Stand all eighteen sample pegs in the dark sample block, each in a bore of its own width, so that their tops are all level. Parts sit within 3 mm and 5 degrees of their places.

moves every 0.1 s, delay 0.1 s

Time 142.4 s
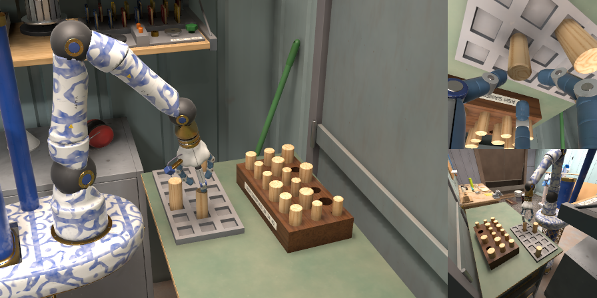C528 R482714598516596522471483594042t500471646i525514647m475515646e412601564

R502514498
R502520499
R500523500t500502500i497499500m502499500
R500521500t500505500i496498500m504498500
R500515499i496497500
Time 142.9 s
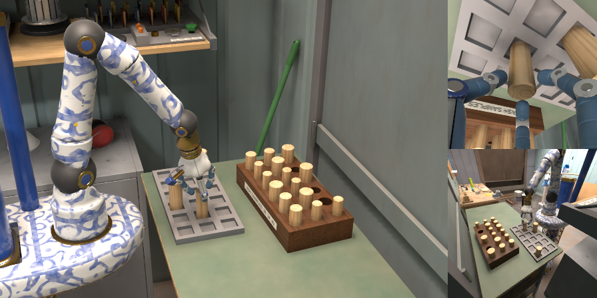C528 R482724597516596522471483594040t500472646i524514647m475514646e418602570

R500508499t500505500i496497500m504498500
Rt500505500i496497500m504498500
Rt500499500i499500500m504498500
Rt500502499i496498498m502498499
R500498501t500507497i491495496m507495496
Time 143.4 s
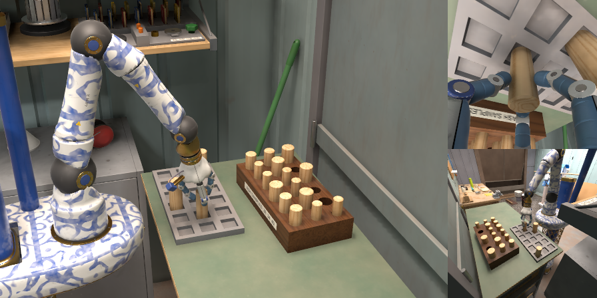C528 R482727597516596522471483594032t500476647i521512647m479512647e421603573

R500489501t500509497i489494495m509495496
R500477500i490494496
R500465499
R503456501t500508497i490493495m509495496
R514457508499503501500t500509497i489492495m510494496
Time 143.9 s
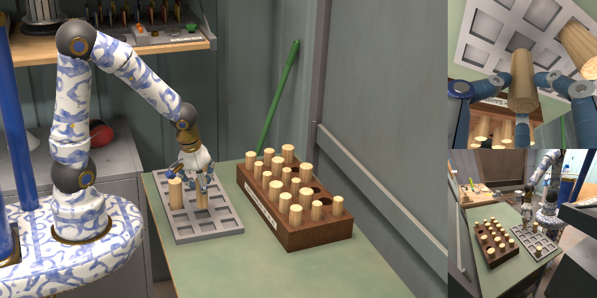C528 R482717597516596522470483594030t500478646i520512646m480511646e415602567

R527463515499505501500t500510496i487492494m511494495
R536472521499506501500i487491494m512494495
R539478523499507501500
R541482524499508501500
R542484525500508500500e526511535
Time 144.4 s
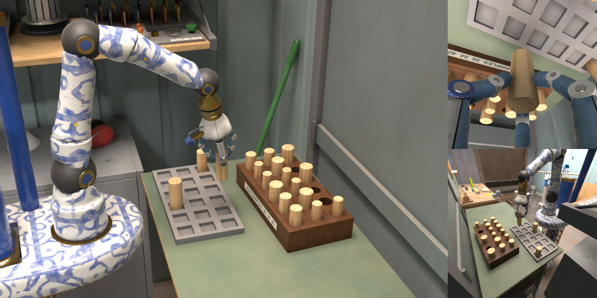C528 R497699606516597519480484597029t500478646i520511646m481511646e417602570

R543487526500508500500e527514535
R543488526500508500500e529517532
R543489524500508500500
R543489525500508500500
R544491525500508500500
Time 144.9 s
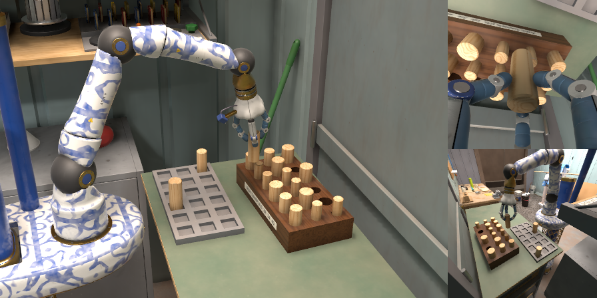C528 R520691620517597515495486599029t500478646i520511646m481511646e433611589

R545494525499508500500
R545499525499508499500
R544506525500509499500
R540517523501508499500
R535527519501506500500
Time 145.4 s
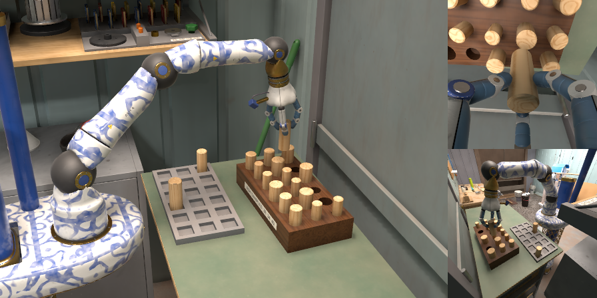C528 R546691635517598510512488599029t500478646i520511646m481511646e457633600

R523533513
R513534506501501499500
R505525503
R502517501
R501509500
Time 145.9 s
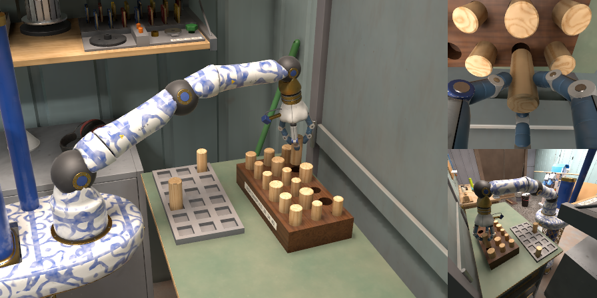C528 R554707640517598509516488598029t500478646i520511646m481511646e469652602

Rt500511495i487491493m510493495
R500499499
hold
hold
hold
R500503499
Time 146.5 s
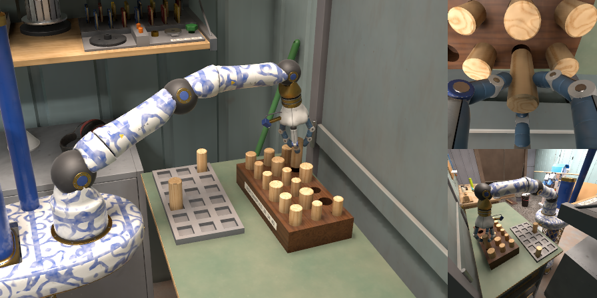C528 R555709640518598510516487598029t500478646i520511646m481511646e469652602

R500507499500500499500
R500509500
R500510500
R500513500
R500514500
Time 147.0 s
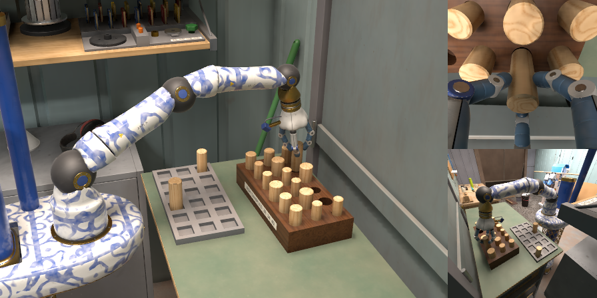C528 R555713640518598510516487598029t500478646i520511646m481511646e468651603

R500516500
R500518500e498505506
R500516500
R500512500
R500506499
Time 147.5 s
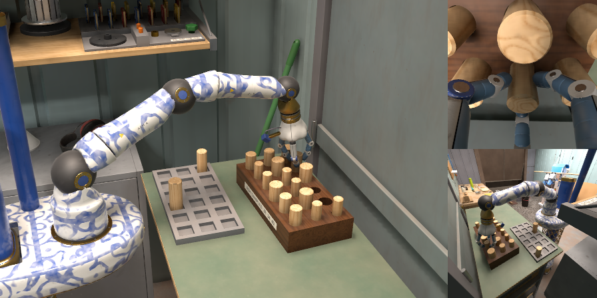C528 R555722640518598510516487598029t500477646i520511646m481511646e467653605

hold
R500500500
hold
Rt500509497i491493496m508496497
R500500500500501500500t500503499i497498499m503498499
R500500500500502500500t500499500i501500500m499500500
R500500500t500499500i501501500m499500500
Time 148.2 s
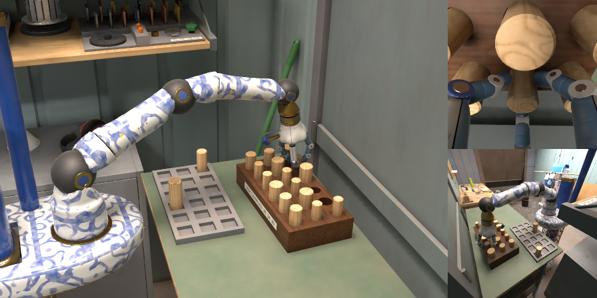C528 R555723640518598510517487598030t500477646i520511646m481511646e467653606

R500497500t500498500i501501500m498501500
R500488500t500498500i502501500m498501500
R498478500t500496500i503502500m497502500
R491469502
R481464506500501500500m498501500
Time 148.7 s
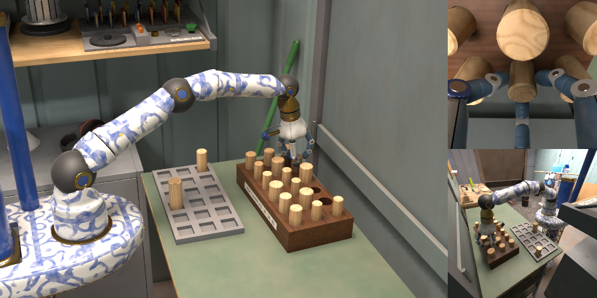C528 R555718640519598509518487598037t500473647i523513647m478513646e467652605

R467471510t500499500i501501500m498501500
R458482513499501499500
R453491515
R451497515499501500500
R452501514499501500500e461477508
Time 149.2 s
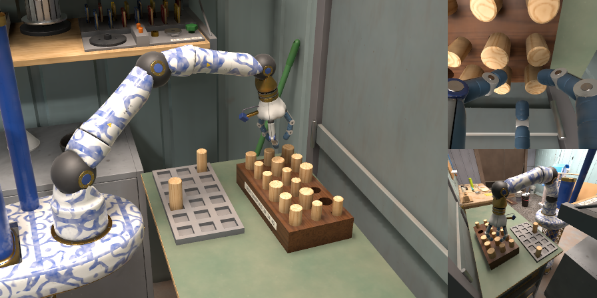C528 R536705646521597509519487597042t500471647i525514647m475514646e449633609

R452504515499501500500
R452505515499501500500
R452506515499501500500
R452507515498501500500
R452508515
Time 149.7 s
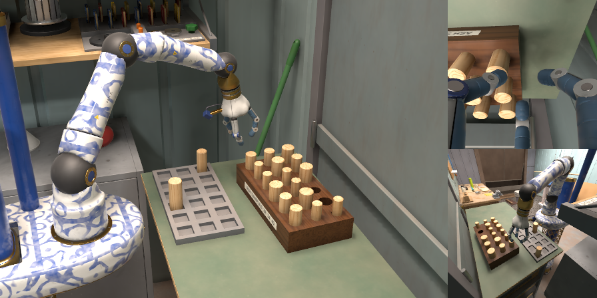C528 R510707654522597508521487597042t500471647i525514647m475514646e429621610

R453509515499501500500
R455510514
R461512512499501500500e476499504
R469513510
R480514507
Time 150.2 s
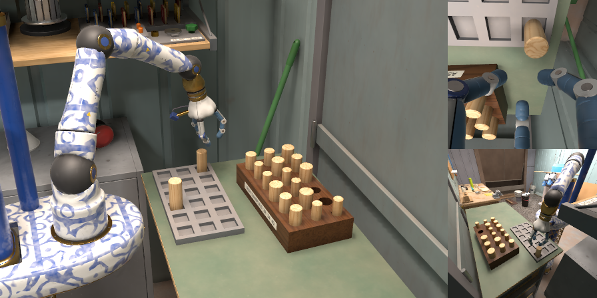C528 R485713661523597506522489597042t500471647i525514647m475514646e413618611

R491513503
R497508500
hold
hold
hold
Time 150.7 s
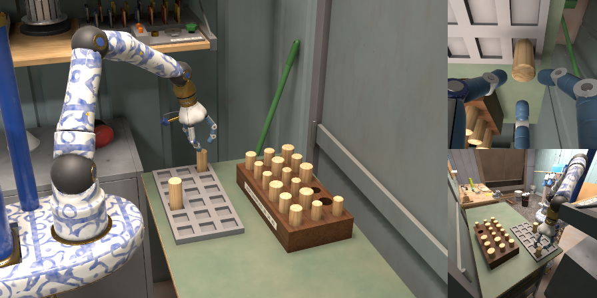C528 R479718663523597505523489597042t500471647i525514647m475514646e411619612

R500506501
R500514502
R501520501
R500522500t500503500i497498500m502499501
R500520500t500505500i495497500m503498501
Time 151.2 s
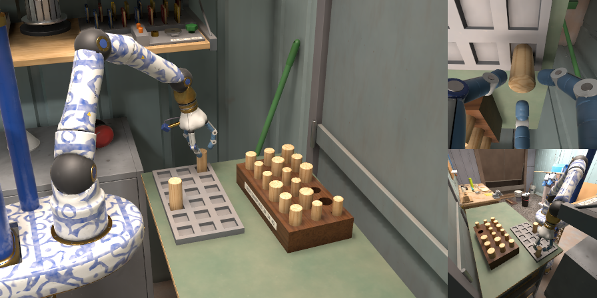C528 R479724664523597505523490597042t500471647i525514647m475514646e412621615

R500515500t500505500m504498500
R500508499t500505500i495497500m505497500
Rt500505500i495497500m505497500
R500499500t500501499i498499499m502499499
Rt500505497i493496496m507496496
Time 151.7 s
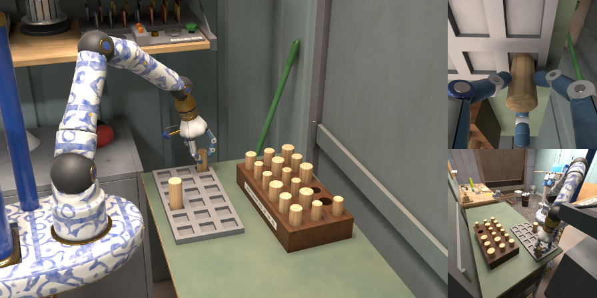C528 R479730664523597505523489597031t500477647i520512648m479512648e413623617

R500498500t500509496i488493494m512493494
R500488500t500512495i486492493m514492493
R500476500m513493494
R500464499
R503456497e493486484
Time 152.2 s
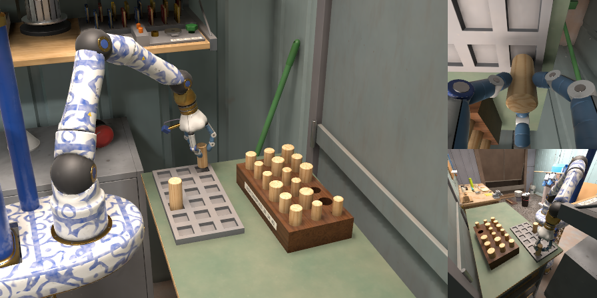C528 R479723664523597505523489597029t500478646i519511646m480512646e413621615

R515458490m512492494e501489486
R527465484500500501500e511492487
R537474478e518496490
R540481475499499501500e521499493
R541486474e523502496
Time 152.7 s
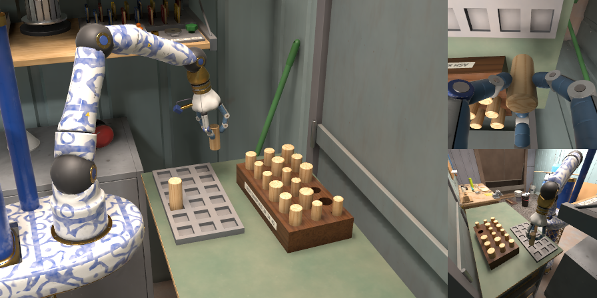C528 R492704656522597506522489597029t500478646i519511646m480511646e415615607

R543490473500499501500e524504497
R544492472
R544492472500499500500
R543493472500499500500t500509497i489493495m510494496
R543494473500499501500t500507498i491494496m508495497
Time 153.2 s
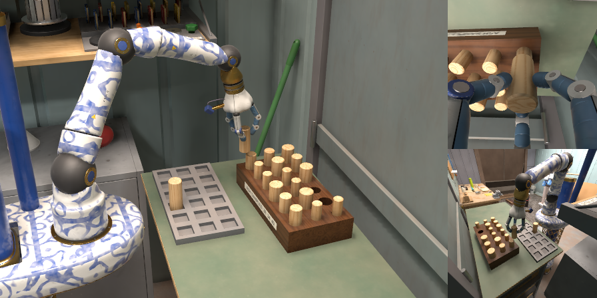C528 R516699641520598506520490597029t500478646i519511646m480511646e430618605

R543494473
R544494473500499500500i490494495m509495496
R544494472500499500500t500509496i489494495m510494496
R543496472500499500500t500510495i488493494m511493495
R543500473500499500500t500511496i487493494m512493495
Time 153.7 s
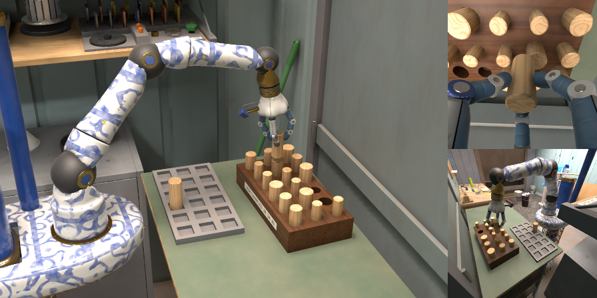C528 R538696627518598505519491598029t500477647i519511646m480511646e449626601

R543504474i487492493m513493494
R542512474500499500500t500511496
R539519476
R529526483
R517530490
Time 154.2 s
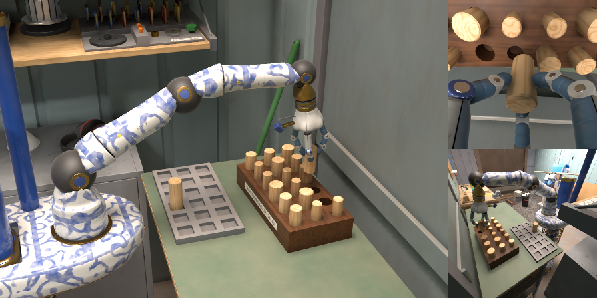C528 R563702612516599505517492598029t500478647i519511646m480512646e472646592

R507525496
R503517499
R500509500
hold
hold
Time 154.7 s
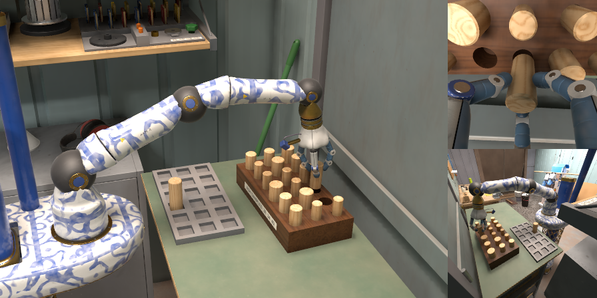C528 R565713610517598505517492598029t500478647i519511646m480512646e475652590

hold
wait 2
R500502500498500500500
R500505501497500499500
R500509501t500511495i487492494m512492495
R500511500
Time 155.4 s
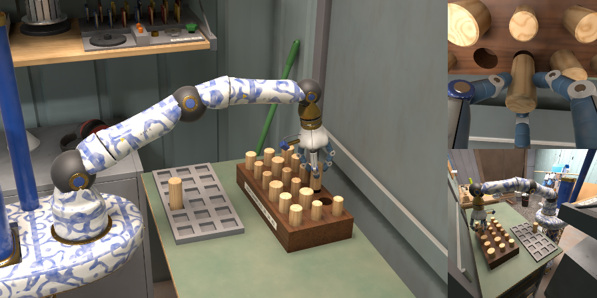C528 R566714610517598503517494598029t500478647i519511646m480512646e475652591

R500514499e499504506
R500517500
R500515501
R500511500
R500507499
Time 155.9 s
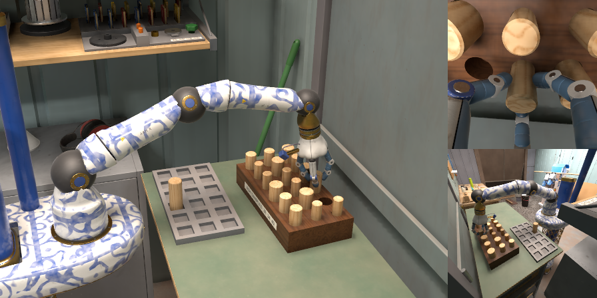C528 R566722610518598503517494598029t500478646i519511646m480511646e474654594

R500502500
hold
hold
R500501500500501500500t500508497i490494496m509494496
Rt500503499i497498499m503498499
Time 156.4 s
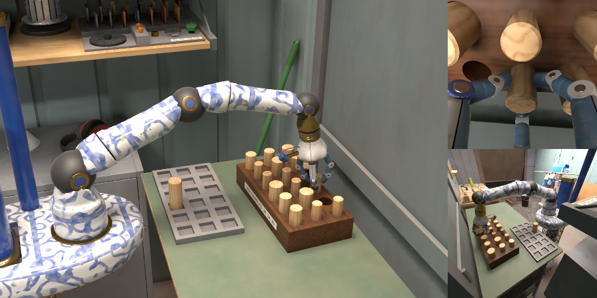C528 R566723610518598503517494598029t500478646i519511646m480511646e474654594

R500500500500501500500t500499500i501500500m499500500
R500497500t500499500i501501500m499501500
R500488500t500498500i501501500m499501500
R499476500t500498500i502501500m498501500
R495465499t500495500i504503500m496502500
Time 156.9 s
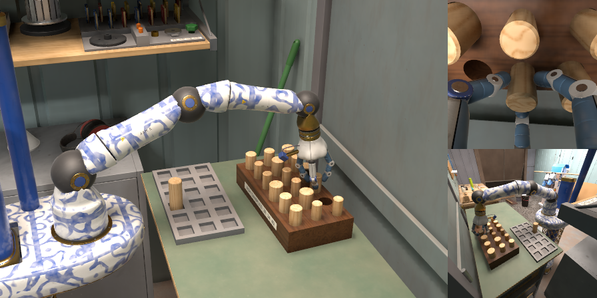C528 R566721610518598503518494598033t500475647i521512647m478512647e474654594

R488460500500501500500t500498500i502501500m498501500
R473468501500504499500t500495500i505503500m495503500
R457482500500507499500t500496500
R448491499499508499500i504502500
R447497499499508499500e450460512
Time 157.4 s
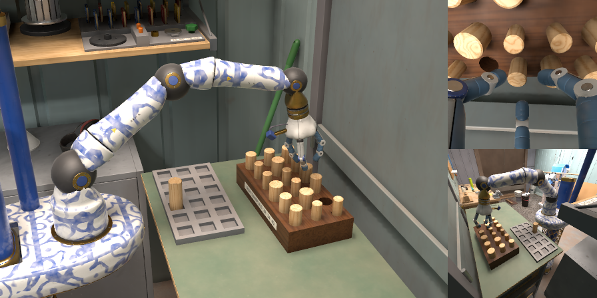C528 R554705610520598502524493597045t500469647i526515647m473515647e462635597

R447501499500508499500t500499500
R447503500499509499500
R447504499499509500500
R448505500499509500500
R449506500499509500500e460482494
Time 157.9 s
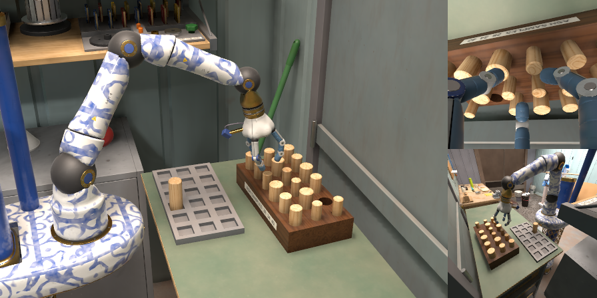C528 R526705610524597499539492592049t500467647i528516647m472516647e435616598

R449505500499508499500e461484491
R448505499499508499500e462484486
R448505499499509499500
R448505500499509500500
R448505500499509500500
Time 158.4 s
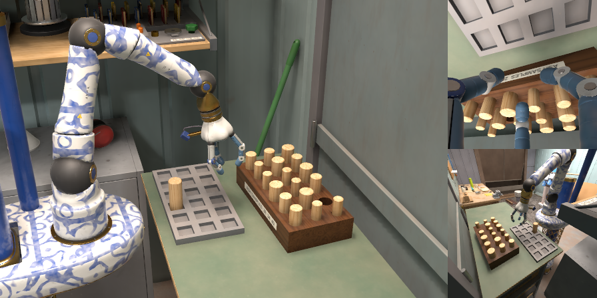C528 R497707609526596495553490584049t500467647i528516647m472516647e414606590

R449505499499509499500
R449506499499509499500
R454506499499508499500
R463505499499506499500
R476505499
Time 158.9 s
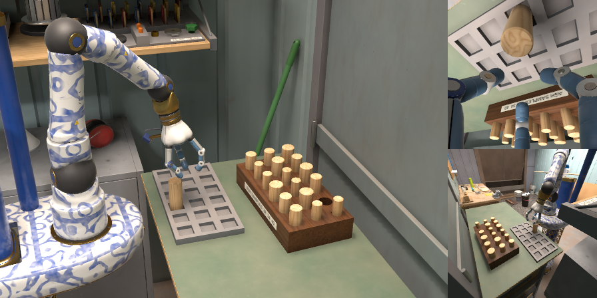C528 R469710609527596490565489575049t500467647i528516647m472516647e410601566

R485505500500502500500
R492504500
hold
hold
hold
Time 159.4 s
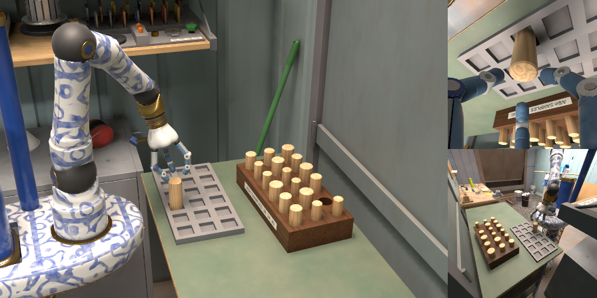C528 R462713609528596489568489573049t500467647i528516647m472516647e414601560

R499507501
R499514501500500501500
R498519501
R500522500t500503500i497499500m503499500
R501520500t500505500i495498500m505498500
